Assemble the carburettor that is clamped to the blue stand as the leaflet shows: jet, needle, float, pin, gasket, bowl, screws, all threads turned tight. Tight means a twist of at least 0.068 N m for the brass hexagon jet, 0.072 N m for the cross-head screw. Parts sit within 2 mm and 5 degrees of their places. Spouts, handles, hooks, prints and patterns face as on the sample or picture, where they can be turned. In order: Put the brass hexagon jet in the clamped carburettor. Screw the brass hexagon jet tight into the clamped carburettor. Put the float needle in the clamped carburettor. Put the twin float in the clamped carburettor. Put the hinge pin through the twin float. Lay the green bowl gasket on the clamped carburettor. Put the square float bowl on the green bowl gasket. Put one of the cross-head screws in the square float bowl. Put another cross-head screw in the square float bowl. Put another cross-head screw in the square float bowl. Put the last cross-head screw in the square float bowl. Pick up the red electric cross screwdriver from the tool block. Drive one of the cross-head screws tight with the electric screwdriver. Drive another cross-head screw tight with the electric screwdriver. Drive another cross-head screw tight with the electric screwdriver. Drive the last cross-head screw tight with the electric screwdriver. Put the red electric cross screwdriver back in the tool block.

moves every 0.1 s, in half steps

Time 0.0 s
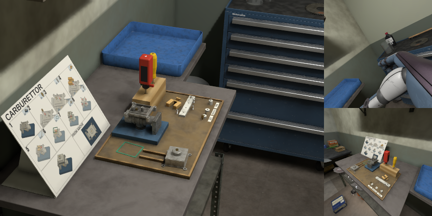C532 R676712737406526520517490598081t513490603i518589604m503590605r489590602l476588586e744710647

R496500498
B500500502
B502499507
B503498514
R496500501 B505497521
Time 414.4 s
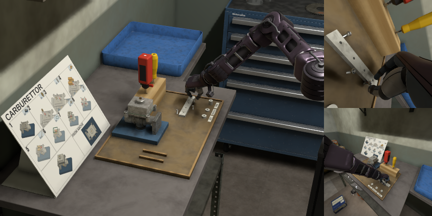C532 R538773696509592537409493540006t513526604i513553605m505536562r492534555l482533550e600685658

R500516497
hold
R503504498
hold
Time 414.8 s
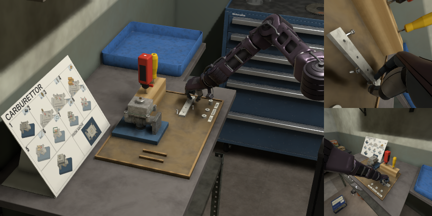C532 R538775696509592537409493540006t513526604i513553605m505536562r492534555l482533550e600687658

hold
hold
Rt500505500i501496500
R500498497
Rt500505500i500496500
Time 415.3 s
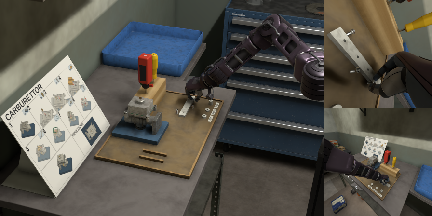C532 R538775696509592537409493540001t513529605i514550605m505536562r492534555l482533550e600687658

Rt500505500i500496500
Rt500501500i500499500
Rt500503499i500497499m500500499
Rm500500498r500500499l501500499
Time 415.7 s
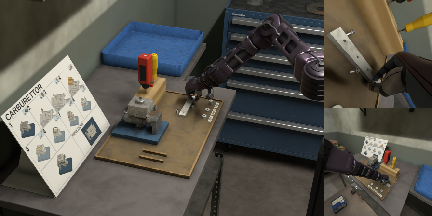C532 R538775696509592537409493540000t513530605i513549605m505537562r492534555l482533550e600687658

Rt500505499i500495499r500500498l501500498
Ri501496499m500500498
hold
Rm500500498r500500499
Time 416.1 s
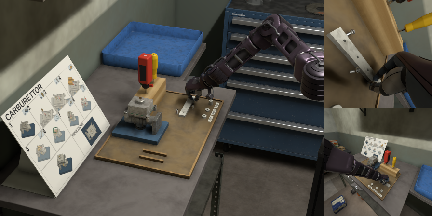C532 R538775696509592537409493540000t512531605i514548606m505537560r492534553l482533548e600687658

R500496497
R500486497
R500470497
R501454494
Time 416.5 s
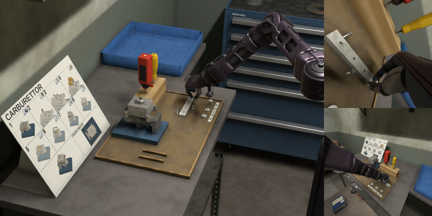C532 R538772696509592537409493540000t512531605i514549606m505537559r492534553l482533548e600685658

R497440492500502500500e482438486
R490424487e468416474
R481410482500504500500
R476398475
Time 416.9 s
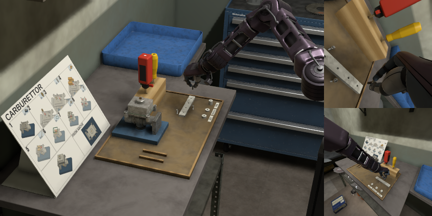C532 R536759694510592537409493542000t512531605i514549606m505537559r492534553l482533548e596670654

R473394470500504500500
R466400465500506500500
R456416458500508500500t502505498
R442436449500508500500
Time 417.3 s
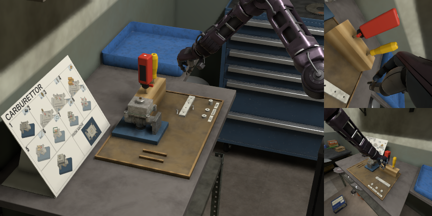C532 R529740688511592537411493545000t512531605i514549606m505537559r492534553l482533548e588653642

R432456439500510500500
R422476429500512500500
R416488421500512500500
R412496419501512502500
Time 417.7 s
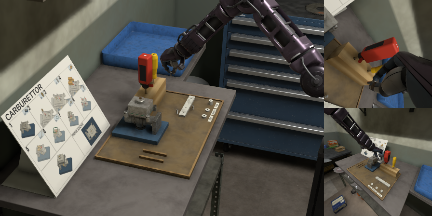C532 R512734674515592536415493552000t513531604i514549606m505537559r492534553l482533548e572648628

R410498417501514502500
R410500417500514500500t500504499i500496499
R410500417500514500500
R410500417500514500500
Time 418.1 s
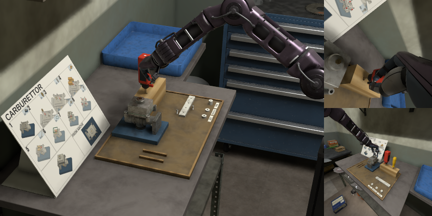C532 R494734658518592535421493560000t513531605i513549606m505537559r492534553l482533548e561654619

R412504419500514500500
R421522424500512500500
R430542433500510503500
R445556446500508503500
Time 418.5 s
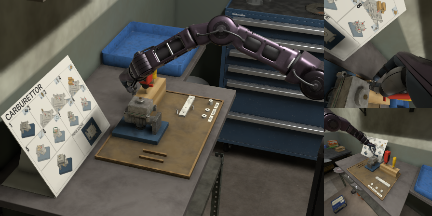C532 R480738645521592533425493566000t513531605i513549606m505537559r492534553l482533548e550668614

R458556461500506503500
R479550478
R494540492
R502522499
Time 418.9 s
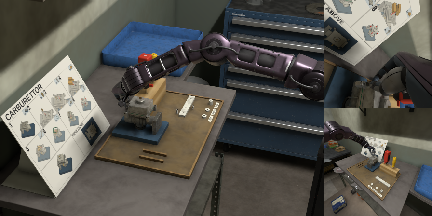C532 R474748641521592532427493568000t513534604i514546605m505537559r492534553l482533548e546682612

R503508498
R503498498500500500500t499502501i500497501m500500504r500500503l500500502
R503498498
Rt499503501i500496500l500500502
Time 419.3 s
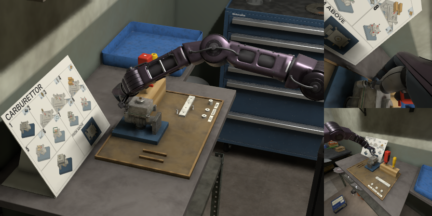C532 R474750641521592532427493568000t513534605i514545606m505536562r492534555l482533549e546683612

Rt500504499i501495499m501500500r499500500
Rt500505498m500500498r500500499l500500499
Rt501504499
Rt500504499m500500499
hold
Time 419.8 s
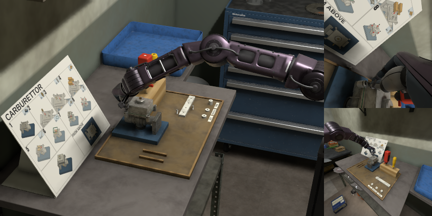C532 R474750641521592532427493568000t512535605i514544606m505536561r492534554l482533549e546683611

hold
hold
Rm500500501
Rl500500501
hold
hold
hold
hold
hold
hold
Rt500503499i500497499
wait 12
Ri500499499
hold
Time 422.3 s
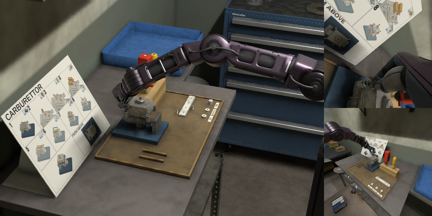C532 R474750641521592532427493568000t512534605i514543605m505537561r492534554l482533550e546683611

Rt500503498
Rt500503499i501500500
Rr500500501
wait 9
Ri500499500
hold
Rt501504498r500500499
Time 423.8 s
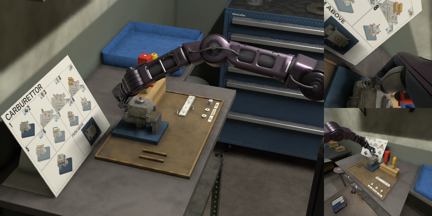C532 R474750641521592532427493568000t513534605i515544606m505537561r492534555l482533550e546683611

Ri500498499l500500499
Rt500504499i500497499m500500499
Rt500505499r500500499
R503490498t500506498i500495498m500500498r500500498l500500499
R504476499m500500498l501501498
R510460503t501504498i501496498
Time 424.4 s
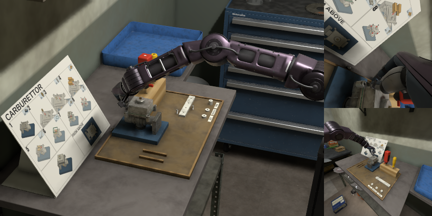C532 R474749641521592532427493568000t512535605i514544606m505537560r492534553l482533548e546682612

R524454512500504500500t500499499i500501500m500500501r500500501l501500500
R542456526500508500500t500492500i499508501m500500503l500500501
R565464544499510498500t500489500i498510500r500500502
R583474558496514498500t500491500l500500501
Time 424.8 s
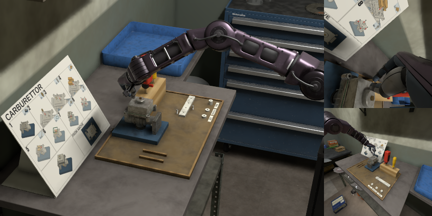C532 R481740645522592531430493571001t512529604i513549606m505537562r492534554l482533548e550670614

R596484568496516498500r500500502l500500501
R599494568498518497500t500499500l500500501
R600498570498518497500l500500501
R600498570498518497500
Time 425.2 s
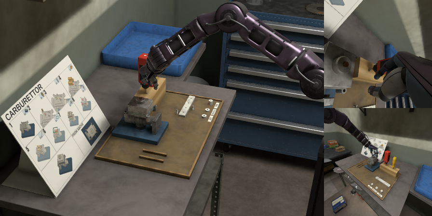C532 R500739658527593526438496579008t512525604i513554605m505537562r492534555l482533549e558658619

R600498570498516497500
R598502567498516497500
R594508565499516498500
R584520559499516498500
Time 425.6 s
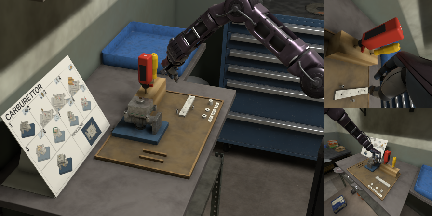C532 R519739672530593521447498585008t512525604i513554605m505537562r492534556l482533550e565652623

R573540550499512498500e500514513
R560562540499510498500
R547584530500508497500
R536592521500506497500t500501500
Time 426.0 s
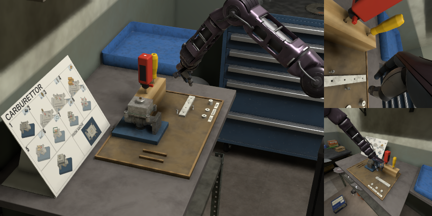C532 R531750681533593518454500589008t512525604i513554605m505537562r492534556l482533550e563657626

R526588515499504498500
R521574512500504500500
R516554508
R511534502
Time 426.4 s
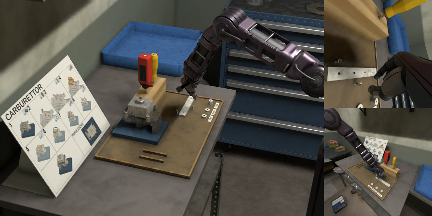C532 R535765684534593516456500590007t512526604i513554605m505537562r492534556l482533550e557669626

R506516498
hold
hold
hold
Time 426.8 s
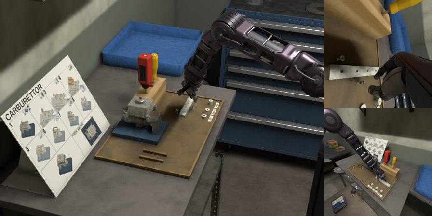C532 R536768684534593517456500590007t512526604i513554605m505537562r492534556l482533550e556671625

R502502499500506500500
R502508499500512500500
R500512497500516500500
R500514497500516500500
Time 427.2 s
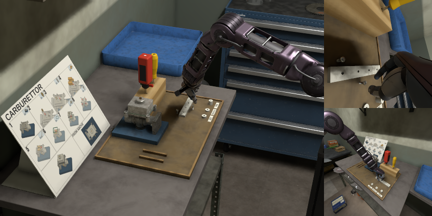C532 R536769684535593514462500592007t512526604i513554605m505537562r492534556l482533550e556673626

R500514497500516500500
R501514494500514500500
R502512496
R502514496500504500500
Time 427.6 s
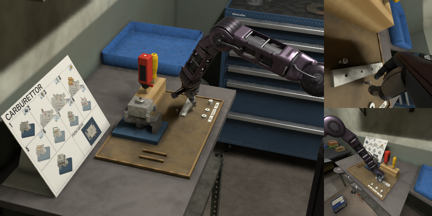C532 R536772684536593511470500595007t512526604i513554605m505537562r492534556l482533550e555677627

R500514497
R500514497
R502508496
R502504496
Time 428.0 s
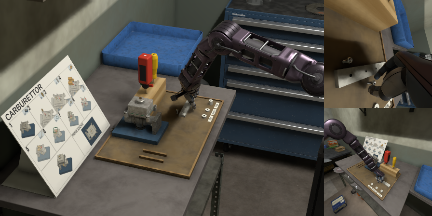C532 R536775684536593510471501596007t512526604i513554605m505537562r492534556l482533550e554680626

hold
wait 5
R502500496
hold
hold
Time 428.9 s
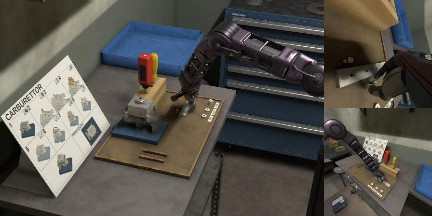C532 R536775684536593510471501596007t512526604i513554605m505537562r492534556l482533550e554680626

R502498496
hold
hold
Rt500504500i500496500
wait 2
Rt500503500i500496500
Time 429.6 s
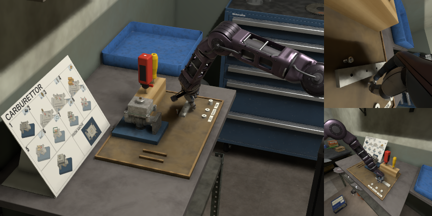C532 R536775684536593510471501596002t512529604i513551605m505537562r492534556l482533550e554680626

Rt500503500i500496500
Rt500503500i501495500
Ri501497499r500500499
Rt501502499m500500499r500500498l500500499
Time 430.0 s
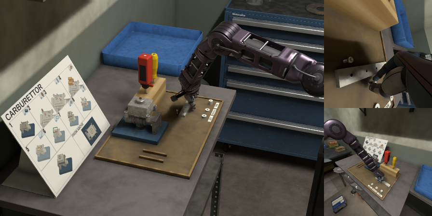C532 R536775684536593510471501596000t512530605i513548606m505537562r492534556l482533550e554680626

Rm500500498
Rr500500498l500500498
hold
hold
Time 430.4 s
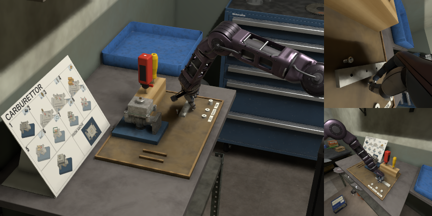C532 R536775684536593510471501596000t513530604i514548606m505537560r492534553l482533548e554680626

R502490496
R502480496
R502476496
R503480498
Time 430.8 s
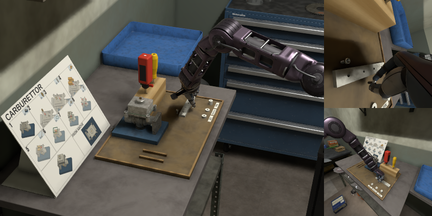C532 R536773684536593510471501596000t513530604i514548606m505537560r492534553l482533548e555677627

R503486498
hold
hold
hold
R502486496
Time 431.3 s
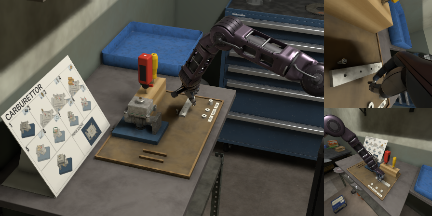C532 R536771684536593510471501596000t513530604i514548606m505537560r492534553l482533548e556676627

R502470496
R501452494
R497440492
R490424487502498499500
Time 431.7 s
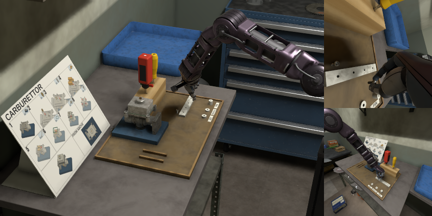C532 R535764684536593511471500596000t513530604i514548606m505537560r492534553l482533548e558669628

R482412483502496499500
R475400476500494500500
R468398471500494500500
R458408464500492500500
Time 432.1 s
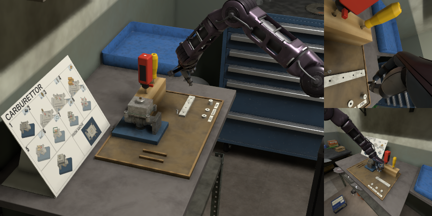C532 R531746680536593512467500595000t513530604i514548606m505537560r492534553l482533548e564656627

R445426456500488500500
R429452446500486500500
R416472438500484500500
R409490428500482500500
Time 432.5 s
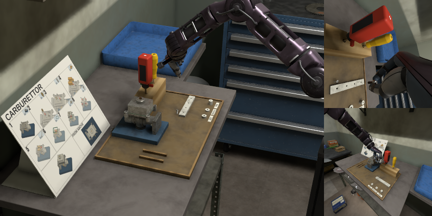C532 R520735673535593515461500592000t513530604i514548606m505537560r492534553l482533548e564653623

R404496425500480500500
R404500425498480501500
R402500426498480501500
R402500426500480500500
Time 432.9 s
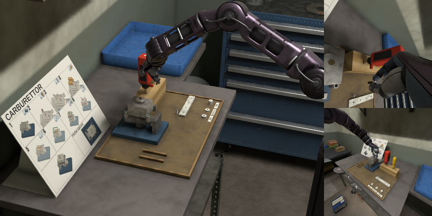C532 R498735657532593519448500585000t513530604i514548606m505537560r492534553l482533548e556661619

R405504426500480500500
R411520432501482502500
R423540440500484503500
R440556453500486503500
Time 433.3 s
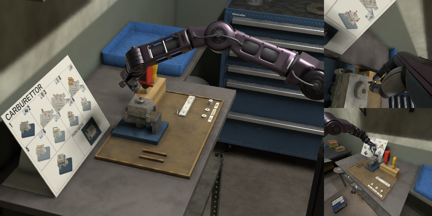C532 R480738644530592523438500578000t513530604i514548606m505537560r492534553l482533548e548676613

R458562467
R480556483
R496544495500498500500
R503524498
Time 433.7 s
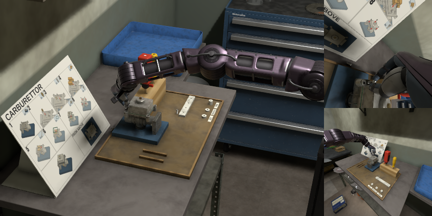C532 R474749640529593524435501576000t513530604i514548606m505537560r492534553l482533548e544693609

hold
hold
R504498499501500502500
hold
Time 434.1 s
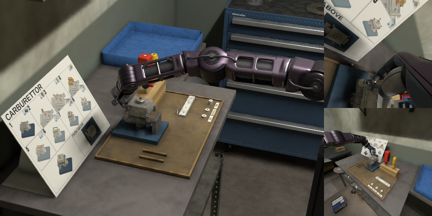C532 R474750640529593524434501576000t513530604i514548606m505537560r492534553l482533548e544694609

hold
R506500498500500503500
R507502500499500506500
R508506501
